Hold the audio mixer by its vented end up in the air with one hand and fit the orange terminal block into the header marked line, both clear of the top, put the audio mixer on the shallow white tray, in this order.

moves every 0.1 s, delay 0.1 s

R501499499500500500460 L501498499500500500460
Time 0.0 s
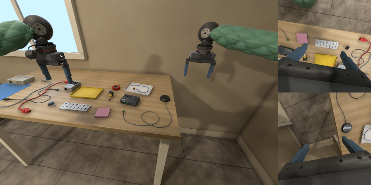C532 R580566399500600500403500523110e661529303 L405561374500600500403500523110e317539290

R500499499500500501460 L504499501500501500460
R498499499500501503460 L508501504500502500460e505494511
R495498500500501506460 L517505511500503500460
R491498500500501508460 L528510520500504500460
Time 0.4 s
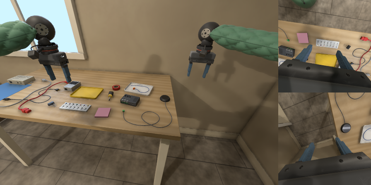C532 R579566400496600500403496524069e661530303 L408562377500600500403500525062e319537293

R489498501500501509460 L536513527500505500460
R488498501500502509500 L539515530501505500500
R487497502501502508500 L540515531501505500500e531465540
R485496501501502508500 L541515531501505500500
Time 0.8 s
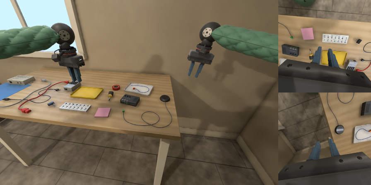C532 R573566400484599500405484526029e661533303 L424569390500600500405500532022e328523307

R486497501500501508500 L539514530501504500500
R486497501500501508500 L539515530501504499500
R485497502500501509500 L540516532501504499500e540481543
R485498502500501508500 L540516532501504500500e542483542
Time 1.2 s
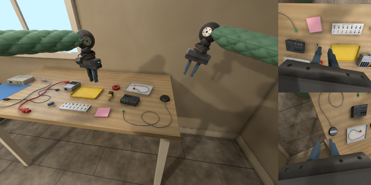C532 R567565401473596500408474527029e660537305 L439576403500600500407500538022e342515322

R485497502500501508500 L540516532501504500500e544487542
R485497501500502508500 L539516531500504499500e543493540
R484496501501502508500 L539517531500504499500e544496540
R484497501501501508500 L539517531501504500500e545500539
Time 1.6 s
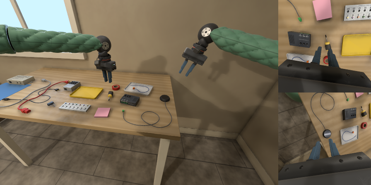C532 R560564403462593501412463530029e659540306 L456584416500600499410500543022e358510337

R484496502500501508500 L538518531501504500500e546503538
R484497503500501509500 L538519531501504500500e548506537
R483497502500501509500 L538521531501503500500e548509535
R484497502501502508500 L537522531501503500500e549512534
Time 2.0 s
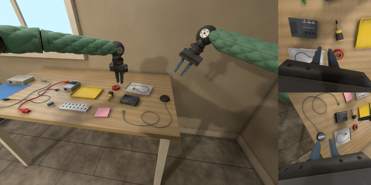C532 R553563404452587502417453531029e658543307 L471592429499600499412500548022e375511350

R484496502500502508500 L536524530501504500500e548515532
R485496502500501508500 L534526528501504499500e546519530
R488497501500501506500 L527526521
R492497500 L516522514
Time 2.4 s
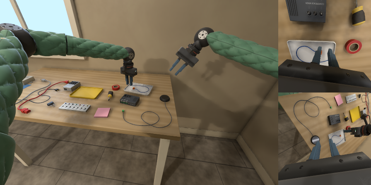C532 R547563405443582503423445532029e657546309 L484604441500600499414500552022e390516360

R495498499 L506514506
L502506501501500500500
L500501500
hold
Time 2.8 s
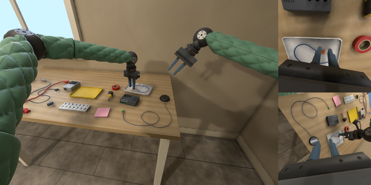C532 R546562405443582503423445533029e657546309 L486608443500600500414500552022e393518362

L500499499
L500499499
hold
hold
hold
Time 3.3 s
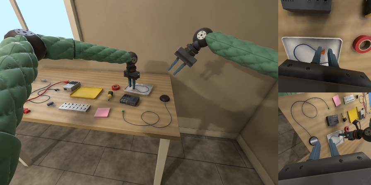C532 R546563405443582503423445533029e656547309 L486609443500600500414500552022e393519362

hold
R501498498
R501497498 L500497498
L500496498
R500498498
hold
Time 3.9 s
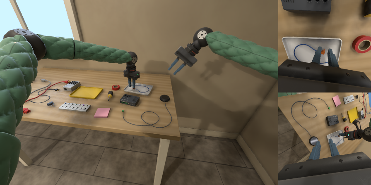C532 R546562405443582503423445533029e657546309 L486608442500600500414500552022e393518362

hold
L501503500
L501508502500501500500
L501512502
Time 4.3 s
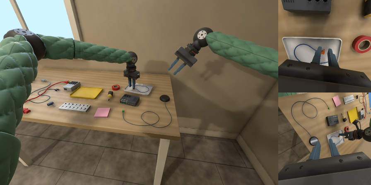C532 R546562405443582503423445533029e657547309 L486609443500600500414500552022e393520363

L501512501e512510508
L501508500
L500503499
hold
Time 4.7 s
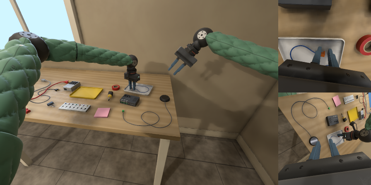C532 R546563405443582503423445533029e657547309 L487614444500600500415500552022e394521364

L500499499
hold
hold
L500498499500500500478
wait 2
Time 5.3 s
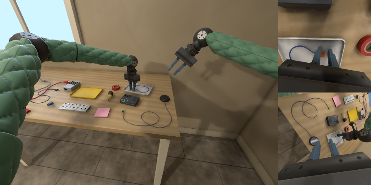C532 R546563405443582503423445533029e657547309 L487615444500600500415500553022e394521364

hold
hold
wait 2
L500495499
R500498499500500501500 L501490498
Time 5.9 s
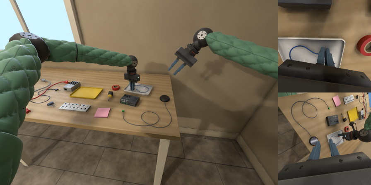C532 R546563405443582503423445533029e657547309 L487615444500600500415500553004e394521364

R498498499501501505500 L504478494500503499500
R496498499501501509500e501514500 L509468490500507497500e502495499
R494498499500502512500 L515467483499514493500e498497498
R493497500500502513500 L521473477498521490500
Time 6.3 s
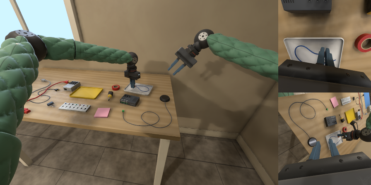C532 R545562405436577504428439533029e658550307 L489605441503600500419503558004e392518361

R491499501500502513500 L523479474497525488500
R489499502500502513500 L523482474497526487500
R488499502500502512500 L522482474497526487500e497517504
R488499501500502511500 L522480473497526487500e500514504
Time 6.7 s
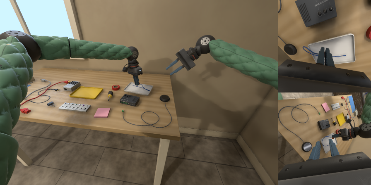C532 R541562406423564506442427535029e659559307 L498597431519598492446517582004e386522361

R488499501501502510500 L521477474497525488500
R487500501501502510500 L521475474497526487500
R485501501500501510500 L521472474497526487500
R484502502500501509500 L520469474497526487500e510512508
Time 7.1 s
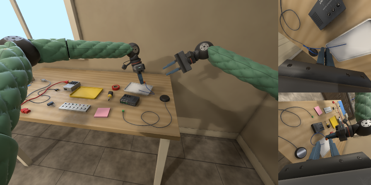C532 R535562407415552509454419536029e658567307 L507587421531593479484527595004e385526361

R482503502500501508500 L519467476497525488500e513508508
R480503502500502508500 L517465478497523489500e515506508
R481504502 L511474484498514493500
R484505501 L507482490499506497500
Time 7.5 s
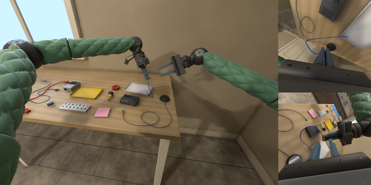C532 R527564408410542510464414537029e655573310 L515575411536586464521530593004e388527363

R489502500 L503491495
R494501499 L501495497500501500500
hold
hold
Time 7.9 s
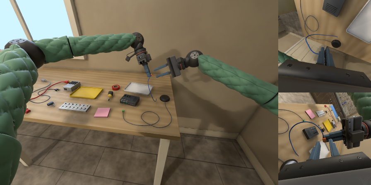C532 R523566409410542510464414537029e654573311 L516571410536586463524530592004e388527363

hold
hold
hold
hold
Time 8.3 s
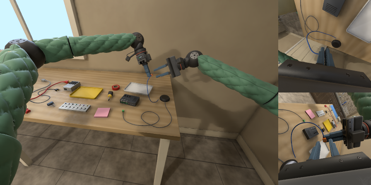C532 R523566409410542510464414537029e654573311 L516572410536586463524530592004e388527363

R497500499500499501500
R493502500500498501500e490504509
R489504500e489504510
R488503500500499500500
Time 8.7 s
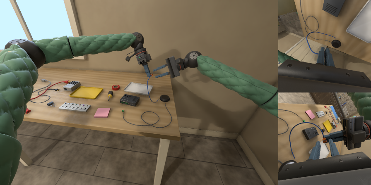C532 R521567409409541508465414537029e652573313 L516572410536586463524530592004e388527363

R492503499
R496500499
R499499499
hold
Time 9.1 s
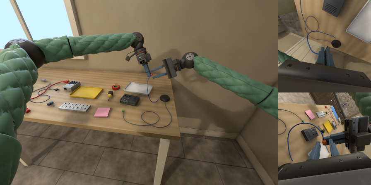C532 R518568409409541508464414537029e651574314 L516571410536586463524530592004e388527363

hold
R500499498500500500471
hold
hold
hold
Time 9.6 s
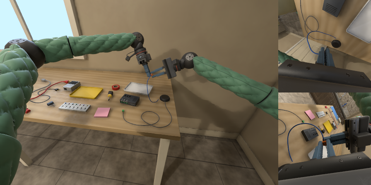C532 R518568409409541508464414537011e651574314 L516571410536586463524530592004e388527363

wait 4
R500498499 L500499499500500500540
R499498499 L500499499500500500540
L499499499500500500540
L499498499500500500540
L499498499500500500540
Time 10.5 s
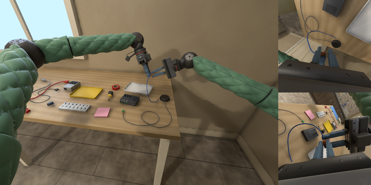C532 R518568409409541508464414537011e651574314 L515571410536586463524530592043e388527363

R501498499 L499498499500500500540
R503498499 L499499499500500500540
R505498498 L496500499501500500540
R510498496499501501500 L486504499502500499524
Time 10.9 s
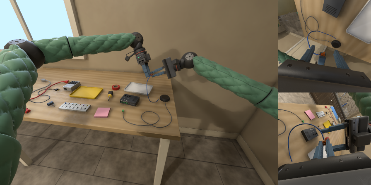C532 R519568409409541508464414537011e651574313 L515571410536586463524530592083e387527362

R515498495498502502500 L475509499503501498500e484509495
R516498495495505505500 L469518494506502496500
R513498496492507507500 L469526489511503494500
R507498496490508509500 L474532485513504493500
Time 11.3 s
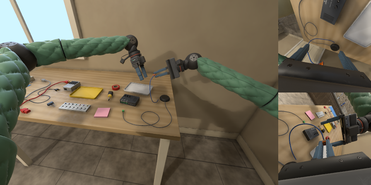C532 R524568408408537510470415543011e656577308 L504578409539586468527523594098e374532356

R503497497489508509500 L479535484513504493500e468523484
R499498497490508509500 L486539485511504493500e477522488
R497498497493506507500 L491539488509503495500e484522492
R498498497496504504500 L496533492505502497500e494517498
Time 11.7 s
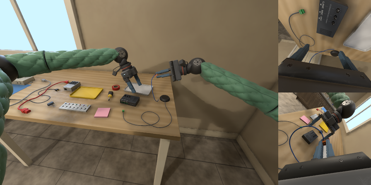C532 R525568407405528516486420558011e659580306 L497594403546587481534503594098e361541350

L499521496e501510502
L500511498e504508504
L500504498
R500498499
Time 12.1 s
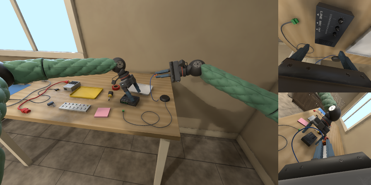C532 R524568407405526518489421560011e659580305 L496602402547586483535500594098e360543349

hold
hold
hold
hold
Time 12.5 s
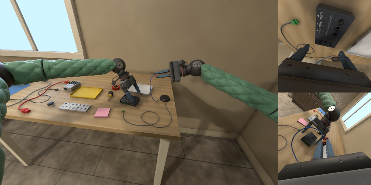C532 R524568407405526518489421560011e659580305 L496603402547586483535500594098e360544349

hold
L502498499
hold
R502498499
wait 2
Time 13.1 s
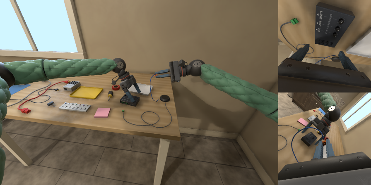C532 R524568407405526518489421560011e659580305 L496602402547586483535500594098e360543349

L500504499
L500509499500500501500
L500517498
L500521498
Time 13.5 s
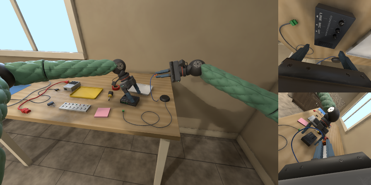C532 R524568407405526518489421560011e659580305 L496605402547587482535500594098e360545350

L500519499
L501512499e506505505
L501507498
hold
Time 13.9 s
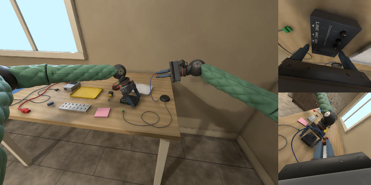C532 R524568407405526518489421560011e659580305 L496613402547587482535500594098e361547350

L500501499
hold
hold
hold
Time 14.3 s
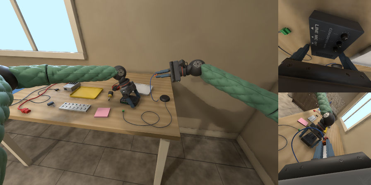C532 R524567407405526518489421560011e659580305 L496614402547587482535500594098e361547350

L501498499500500500460
L501498499500500500460
L501498499500500500460
L500498499500500500460
L500498499500500500490
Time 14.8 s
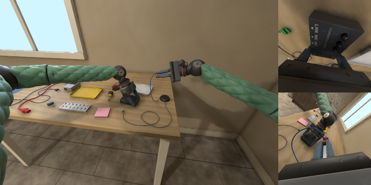C532 R524567407405526518489421560011e659580305 L496614402547587482535500594075e361548350

L500495499500500500490
R501498498499501501500 L501490499500499500490
R502497498496503504500 L505477501501498500500
R505496497492507507500 L509465505501496500500e510487506
R509495495488511511500 L518457512500489501500e518481511
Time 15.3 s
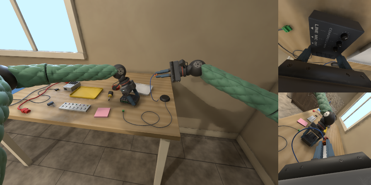C532 R525567407405524520494423563011e660581303 L497608402548586484533500594075e361544350

R513494494485513514500 L526458519500480501500e522479513
R516495494483515516500 L532463523501474501500e527477515
R516496494482515516500 L534469525501472500500e530475515
R516496494483515515500 L535471526501472500500e534474516
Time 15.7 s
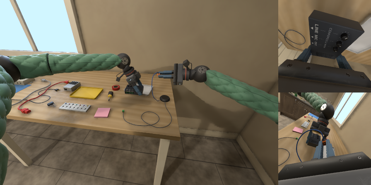C532 R530566405407511534522441577011e667581294 L507593411549587498504500600075e370534354

R515497495484514514500 L535473525500472500500e537474516
R514498496484513514500 L535474525500472500500e543473517
R513499496484513514500 L536474526501472500500e546472516
R511500498485513513500 L535474525501472500500e549470514
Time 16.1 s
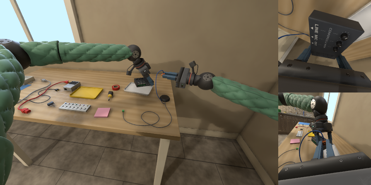C532 R536565404414502551547467582011e674573287 L522583422547587517465501594075e384521360

R509501500486513513500 L534474523501472500500
R503502504486511512500 L531474521501474501500
R499502507488510510500 L527476518501478501500
R493501509493506505500 L518483513500486500500
